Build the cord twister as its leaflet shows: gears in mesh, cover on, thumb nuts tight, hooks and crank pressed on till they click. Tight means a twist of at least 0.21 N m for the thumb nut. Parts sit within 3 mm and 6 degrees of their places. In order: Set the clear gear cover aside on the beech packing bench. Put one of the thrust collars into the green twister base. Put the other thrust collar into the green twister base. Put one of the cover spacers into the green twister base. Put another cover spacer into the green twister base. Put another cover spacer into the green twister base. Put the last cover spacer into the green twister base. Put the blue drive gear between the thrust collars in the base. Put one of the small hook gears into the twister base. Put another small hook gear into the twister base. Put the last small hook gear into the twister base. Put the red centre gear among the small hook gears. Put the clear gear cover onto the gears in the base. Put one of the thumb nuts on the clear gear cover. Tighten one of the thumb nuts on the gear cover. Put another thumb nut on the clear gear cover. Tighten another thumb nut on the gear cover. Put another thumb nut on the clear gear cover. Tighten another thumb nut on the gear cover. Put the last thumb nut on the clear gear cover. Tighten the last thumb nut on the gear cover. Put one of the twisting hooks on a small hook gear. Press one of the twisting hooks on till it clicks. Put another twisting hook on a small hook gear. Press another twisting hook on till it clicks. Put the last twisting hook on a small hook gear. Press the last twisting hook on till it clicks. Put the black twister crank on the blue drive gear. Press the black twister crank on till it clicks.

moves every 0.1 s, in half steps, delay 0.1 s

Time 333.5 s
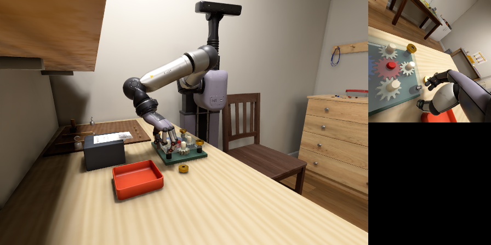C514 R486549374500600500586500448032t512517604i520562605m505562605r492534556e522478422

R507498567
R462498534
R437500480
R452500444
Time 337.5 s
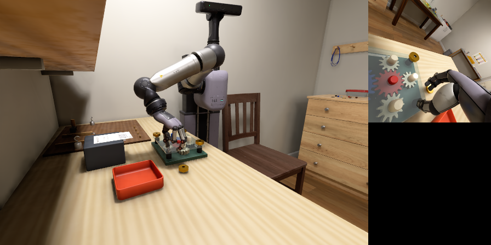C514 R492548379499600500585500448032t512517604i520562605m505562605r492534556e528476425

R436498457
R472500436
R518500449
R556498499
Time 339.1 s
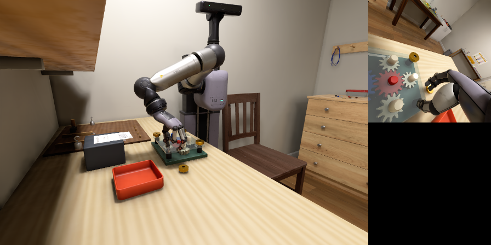C514 R492548379499600500585500448032t512517604i520562605m505562605r492534556e529477425

R436500457
R472500436
R518498449
R556498499
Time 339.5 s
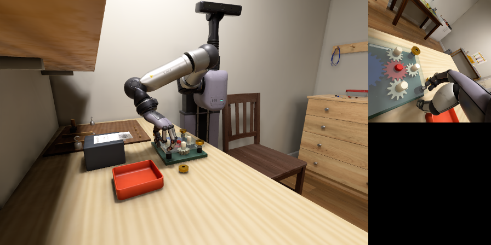C514 R484548377500600500586500448032t512517604i520562605m505562605r492534556e521478422

R566496546
R530496568
R485498556
R447500506
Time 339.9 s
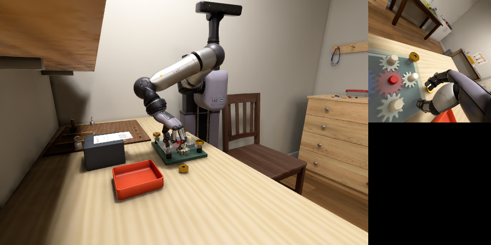C514 R492548379499600500585500448032t512517604i520562605m505562605r492534556e528476425

R438500457
R472498436
R518498449
R556496499
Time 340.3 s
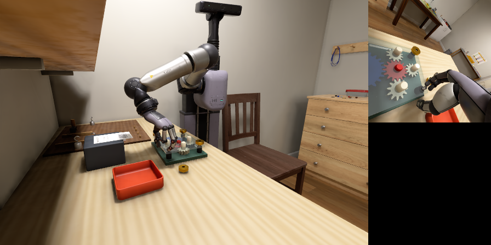C514 R484548377500600500586500448032t512517604i520562605m505562605r492534556e521477422

R566498546e565486528
R529498566e545488521
R482498555
R447498506
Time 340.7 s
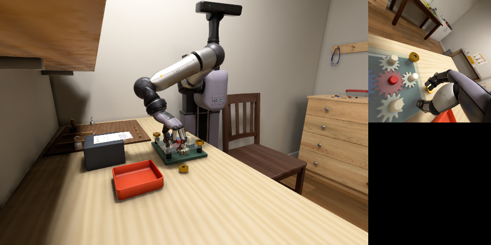C514 R492548379499600500585500448032t512517604i520562605m505562605r492534556e528476425

R436500462
R472500461
R513500486
R532500505
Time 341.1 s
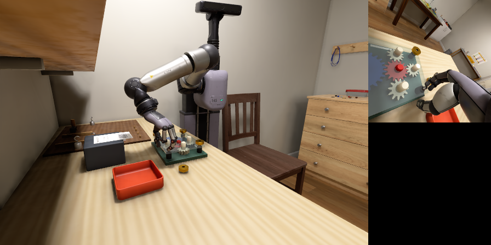C514 R484549378500600500586500448032t512517604i520562605m505562605r492534556e522478422

R527500508
hold
hold
hold
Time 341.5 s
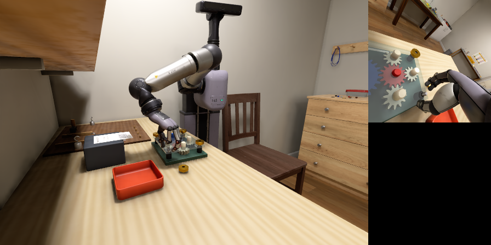C514 R488549378500600500586500448032t512517604i520562605m505562605r492534556e525477423

hold
R501498502t500502500i500498500m500498499
R500496500t501505499m500497499r500500499
Rt500503500m500497500r500500499
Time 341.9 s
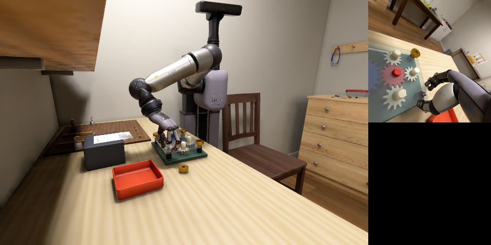C514 R488549378500600500586500448030t512518604i520561605m505560605r492534556e525477423

Rt500503500i500496500m500496500r500501500
Rt500502501m500496501r500500501
Rt500503500i500496500m500496500
Rt500504500i500496500m500495500
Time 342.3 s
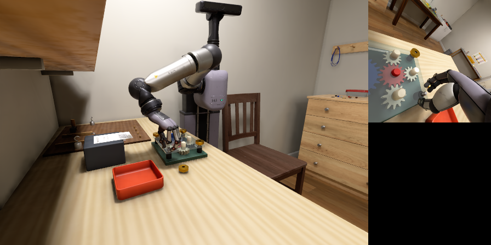C514 R488549378500600500586500448022t513522604i520557605m505556605r492534556e525477423

Rt500504500i500496500m500495500
Rt500503500i500496500m500495500
Rt500504500i500496500m500495500
Rt500504500i500496500m500495500
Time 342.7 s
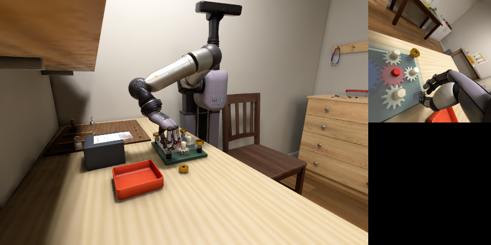C514 R488549378500600500586500448012t513526604i520552605m505550605r492534556e525477423

Rt500504500i500496500m500495500
Rt500504500i500496500m500495500
Rt500504500i500496500m500496500
Rt500504500i500496500m500500499
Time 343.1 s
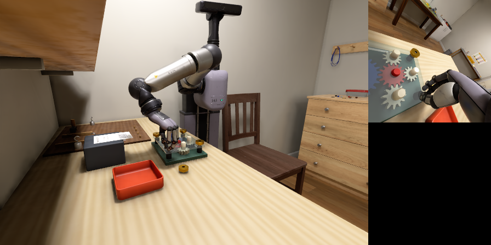C514 R488549378500600500586500448003t513530605i520547605m505545606r492534556e525477423

Rt500499500i500495500
Rt500505498i499498499m500496498r500500499
Rt501515494i498495497m500491496r500500498
Rt502521491i498494496m499489495r500500497
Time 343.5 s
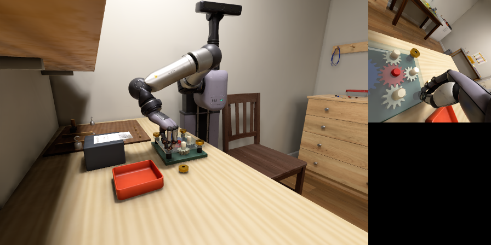C514 R488549378500600500586500448000t513532604i520544605m505544605r492534555e525477423

R501498502500504500500i498493497
R503498501499530498500t502521491i498492497m500492496r500500498
R505496497499558498500t502520490i498493497r500500498
R505496497500580500500t503522488i498491495m500496497r500500498
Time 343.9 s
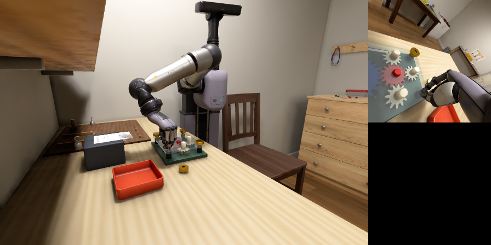C514 R487549378500600500581500441000t513537603i519542604m504535601r492534552e525477423

R506496494498590501500r500500498
R506496494498594501500m500496497r500500498e560482538
R506496494498596501500t503522488i499494497r500500498e548464547
R503498494497596499500m499495497r500501498e532446551
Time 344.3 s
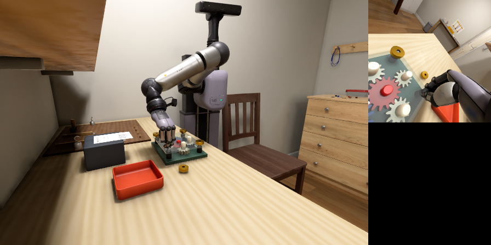C514 R487549379500600500543500410000t513537603i518539602m505535601r492534550e533475428

R503498494497592499500r500501498e519440551
R503498494500566500500
R502498492500538500500t503523488r500501499
hold
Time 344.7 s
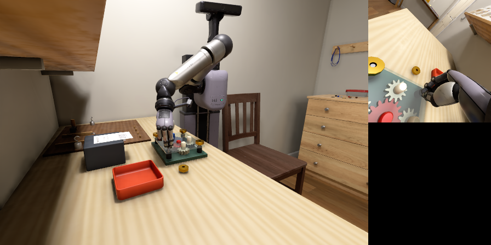C514 R488549379500600500499500400000t513537603i520539602m505534601r492535548e537466435

R502498492r500501499
hold
hold
Rt503519490i498496498m500498498r500500501
Rt501504497i500507502m501510502r500499504
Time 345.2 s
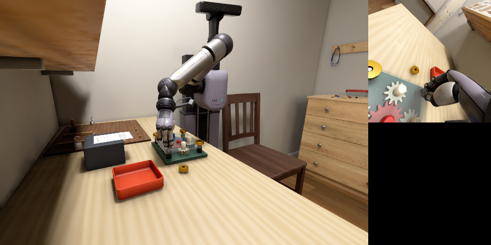C514 R488549379500600500495500400000t513537603i520539602m505535601r492536547e538465437

Rt500485501i502518503m501522504r500499504
Rt501478502i501523503m501526505r500498506
Ri501523503m501522504r500499506
Rt500489501i499512500m501513501
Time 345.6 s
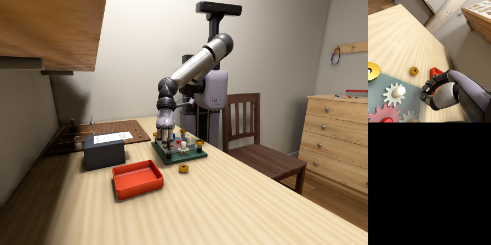C514 R488548378500600500495500400013t513526604i521553605m505552604r492534551e538465437

Ri499503500m500504500
Rm500501500
Ri500499500
R501498502
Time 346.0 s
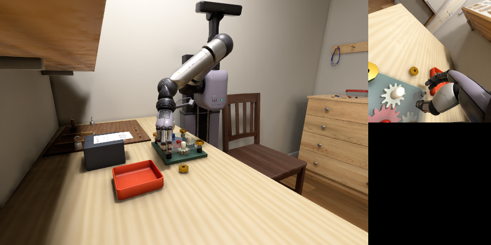C514 R488549378500600500495500400035t513515605i520563605m505563605r492534556e538466436

R501498502500478500500e468480495
R501498502500440500500e433472482
R501498502500406500500
R500498500500384500500
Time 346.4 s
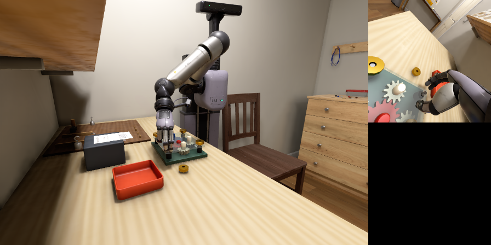C514 R488549378500600500513500401035t513515605i520563605m505563605r492534556e534463435

R501498502500376500500
R499498503500374500500
R500496491499396498500t500504500i500499500m500499500
R499494469499434498500t501513498i500495500m500494499r500500498
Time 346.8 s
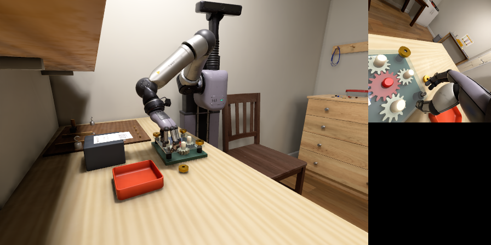C514 R488549377500600500573500432035t513516605i520563605m505563605r492534556e519464429

R514494479t500505499i500498500m500498500r500500499
R538496520500490500500t500497500
R535496556i500502500r500500501
R501496565i500501500m500501500
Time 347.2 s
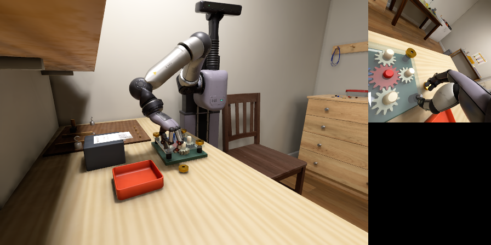C514 R491548376500600500586500448030t512518604i520561605m505561605r492534555e515466426

R461498533t500499500
R436500478
R451500443
R495498437
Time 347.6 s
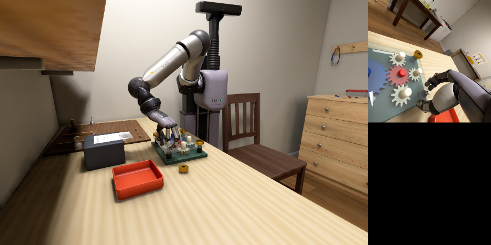C514 R485548379500600500586500448032t513517604i520562605m505561605r492534556e514464427

R539498472
R568496524
R551498561
R508498569
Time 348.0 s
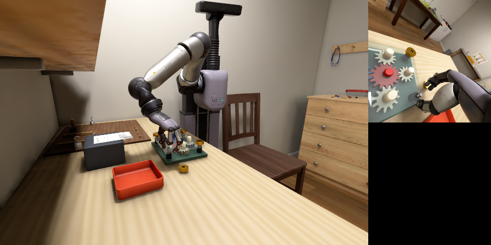C514 R491548376500600500586500448032t513517604i520562605m505561605r492534556e515467426

R462498534
R436498478
R451500456
R495502473
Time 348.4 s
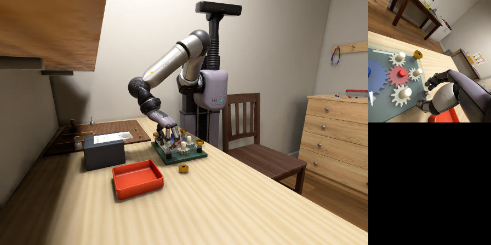C514 R485548380500600500586500448032t513517604i520562605m505561605r492534556e514464427

R526500497
R532500508
hold
hold
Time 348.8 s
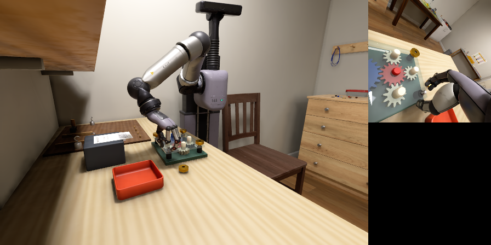C514 R488548378500600500586500448032t513517604i520562605m505561605r492534556e514466426

hold
hold
R503498501
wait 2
Rt500507499i500497499m500497499r500500499
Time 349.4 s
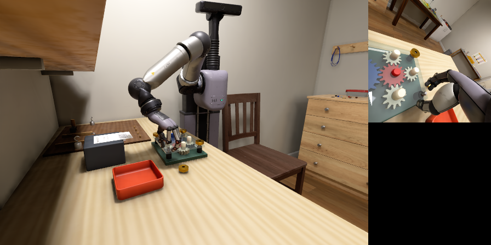C514 R488549378500600500586500448032t513517604i520562605m505561605r492534556e515466426

Rt500502500i500498500m500498500r500499500
Rt501510498i500496499m500496499r500500499
Rt500501501i500499501m500498501r500500501
Rt500502501i500497501m500496501
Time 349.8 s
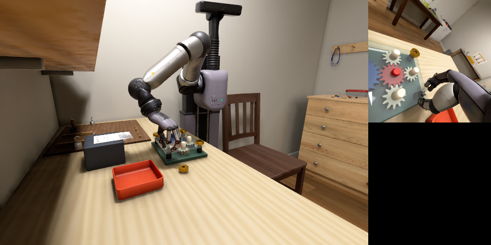C514 R488549378500600500586500448022t513524603i520558605m505558604r492534555e515466426

Rt499501501i500497501
Rt500504500i500494500m500495500
Rt500505500i500493500m500495500
Rt500505500i500494500m500495500
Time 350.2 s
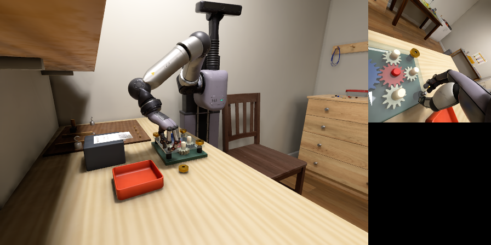C514 R488549378500600500586500448015t513526605i520554606m505554605r492534556e515466426

Rt500504500i500494500m500495500
Rt500505500i500493500m500494500
Rt500505500i500493500m500494500
Rt500505500i500494499m500494500
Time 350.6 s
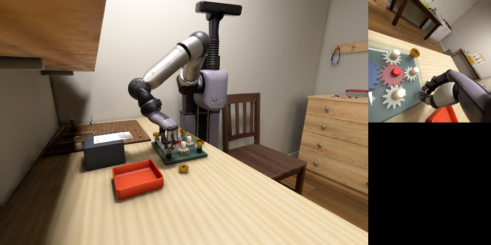C514 R488549378500600500586500448003t513531605i520546606m505547606r492534556e515466426

R500498500500504500500t500506498i499495498m500497498r500500499
R500498500500530500500t502516493i498492496m499493495r500500498
R501498502500558500500t503526486i497489494m499489492r500500497
R501496502498582501500t503526486i496488494
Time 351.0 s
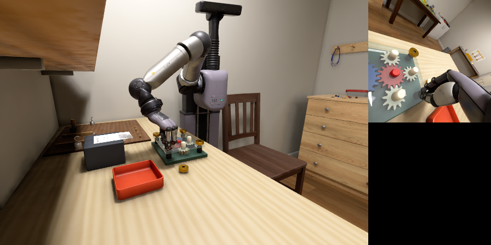C514 R488549378500600500581500441000t513534604i520542605m505541603r492534555e515466427

R506496499498590501500r500500498
R507494496498594501500t503522489i497495498m500496498r500500498
R507494496500596500500r500500498
R507494496497596499500i496494497m499495498r500500498e558484539
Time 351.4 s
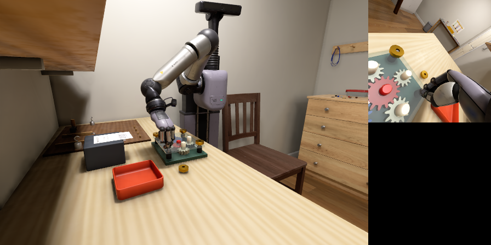C514 R487549378500600500543501410000t513537603i520537603m506538601r492534552e523463431

R506496494497592499500t503523488i496492497r500500498e536472542
R503496494498566501500i497492496r500500498e517474532
R500500491500538500500i498490495m499495497r500501498
R501500493t504524488m499494497r500501498
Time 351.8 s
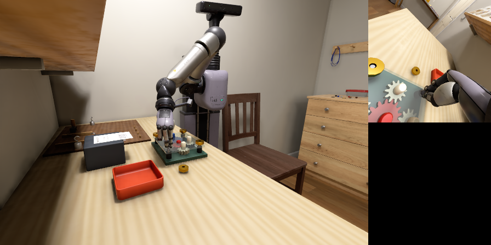C514 R488549379500600500499500400000t512537603i519536603m505537601r492534549e530459437

Rt504525487m499494497
Rr500501499
Rm500494497
Rr500501499
Rt504525487i496492496
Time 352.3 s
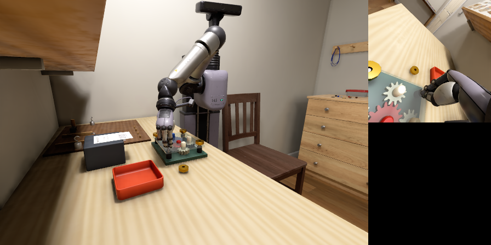C514 R488549379500600500495500400000t512537603i519536603m504536602r492536547e531458438

Rt503515493i499499499m500501500r500500501
Rt501494499i502513502m500516503r500498505
Rt500480501i502526503m500523504r500499506
Rt499478501i503525502r500500506
Ri502526502m501517501r500499504
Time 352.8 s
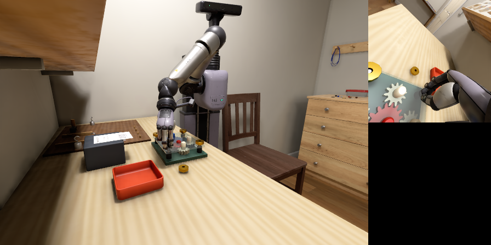C514 R488548378500600500495500400012t512526604i521549605m504553605r492534552e531458438

Rt500493500i499510499m501508500
Ri499503500
hold
Rt501501500i499498500m500499500
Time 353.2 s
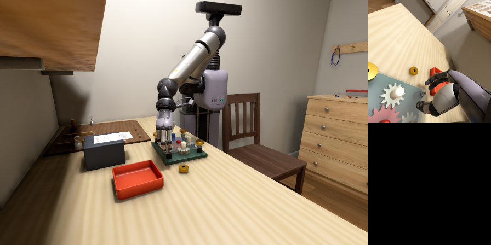C514 R488549378500600500495500400037t511515604i521565605m505564605r492533555e530458438

R501498502500494500500
R501498502500460500500
R501498502500422500500
R500498500500392500500
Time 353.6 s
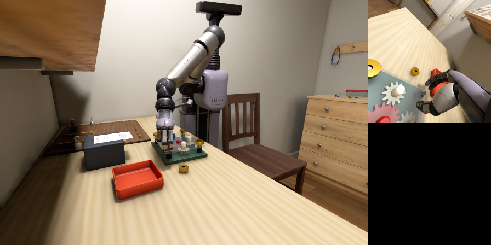C514 R488549378500600500506500400034t512516604i520563605m505563605r492533555e529458437

R498498501500380500500
R499500503500376500500
R500498500500380500500
R501496481499414498500t501507499i500496499m500496499
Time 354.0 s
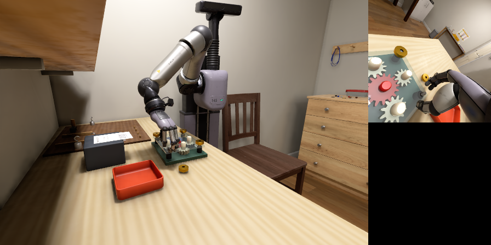C514 R488549377499600500567501426034t512516604i520563605m505563605r492533555e517460431

R503494469499452498500t500501500i500499500m500499500
R524494498t501510499i500495500m500495499r500500499
R543496541t500498501i500501501m500501501r500500501
R521496564r500500501
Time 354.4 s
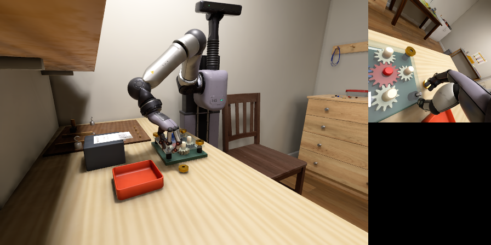C514 R490548375500600500586500449025t513522604i520559605m505559605r492533555e511464427

R485496556t501496500
R446498505m500501500
R436500457t500499500
R472500436
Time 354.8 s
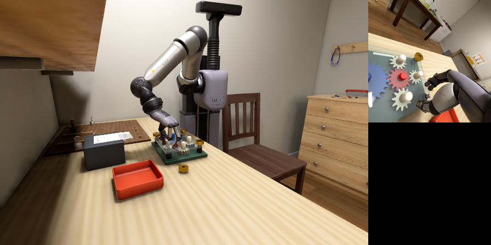C514 R487548381500600499586499449032t512517604i520561606m505562606r492533556e511460430

R520498448
R556498499
R564496547
R529498566
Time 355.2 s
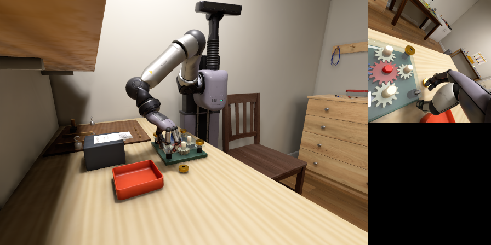C514 R489548375500600500586500449033t512517604i520562606m505562605r492533556e510464427

R485498556
R447498506
R438500461
R472500461
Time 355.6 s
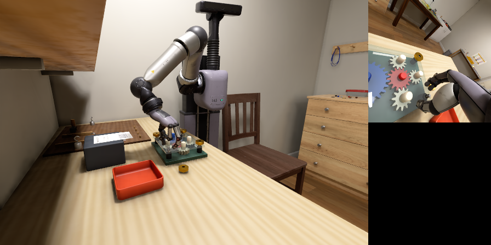C514 R487548381500600499586499448032t512517604i520562606m505562605r492533556e512461430

R515500485
R531500506
R524500507
hold
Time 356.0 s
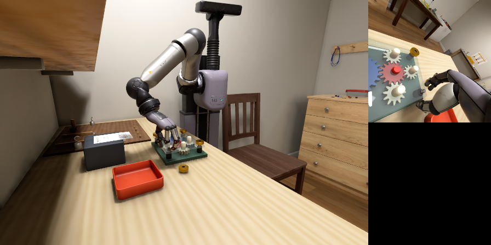C514 R487548378500600500586500448033t512517604i520562606m505562605r492533556e510463428

hold
R503500501
hold
hold
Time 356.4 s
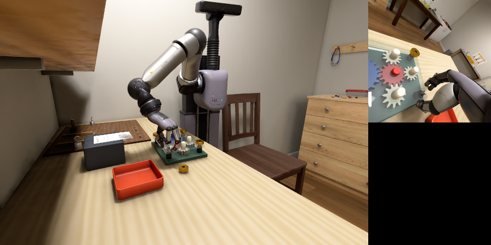C514 R488549378500600500586500448033t512517604i520562606m505562605r492533556e511463428

hold
Rt500504499i500497499m500498499r500500499
R504500503t501511498i499493498m500494498r500500498
Rt500505500i500494500m500495500r500501500
Rr500500501
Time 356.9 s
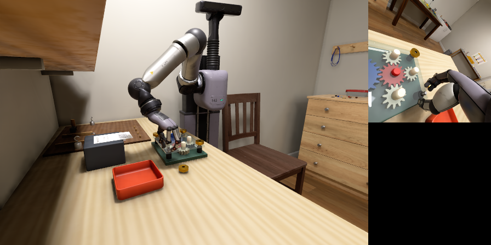C514 R488549378500600500586500448022t513523603i519557604m505558604r492534555e511463428

R503498501t500500501i501497501m500497501r500500501
Rt500502500i500495500m500496500
Rt500503500i500494500m500495500
Rt500504500i500494500m500495500
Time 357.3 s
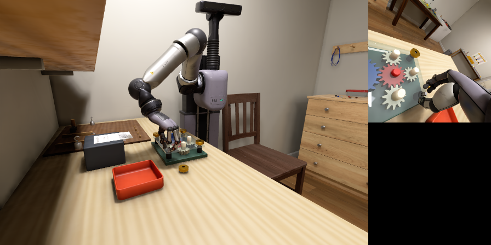C514 R488549378500600500586500448016t513524604i520552606m505554605r492534556e511463428

Ri500494500m500495500
Rt500504500i500494500m500495500
Rt500504500i500494499m500495500
Rt500504500m500495500
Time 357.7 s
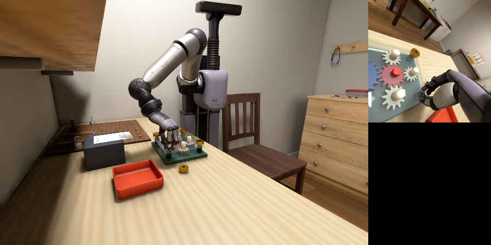C514 R488549378500600500586500448005t513528604i520545606m505548605r492534556e511463428

Rt500504500m500495500
Rt500504499i499498500m500498499
Rt501512496i498495498m500496497r500500498
Rt502518492i497491496m499493495
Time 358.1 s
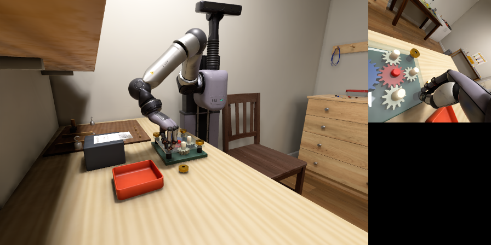C514 R488549378500600500586500448000t513530605i520542605m505544605r492534556e511463428

Rt502518492r500500497
R503498501500506500500t502519491i498491496m500491495
R504498500500530500500t502520491i498491496m500492496r500500498
R506496499500558500500t503522489i496490495m500493496r500500498
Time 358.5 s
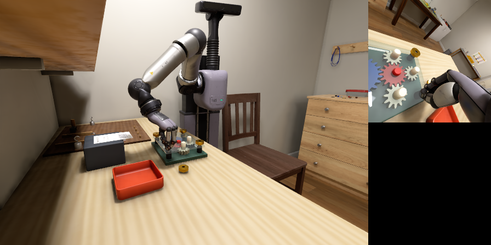C514 R487549378500600500585500447000t514534603i520538604m505539602r492534552e511463428

R507496501500580500500t503522489i496493497r500500498
R508496498498590501500t503523489i496493497m500496499r500500498
R507496496500594500500r500500498
R507496496500596500500i496491496m500496498r500500498
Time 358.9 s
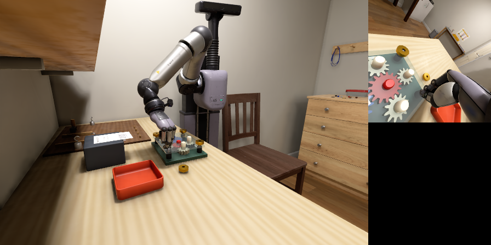C514 R487549378500600500555500416000t513536603i520536604m504535601r492534550e517460431

R507496496499596498500t503524488i495490495m499494497r500501498
R507496496497592499500e553488535
R504498495498566501500i496489494e533488527
R504498495498538501500t503525487r500501499
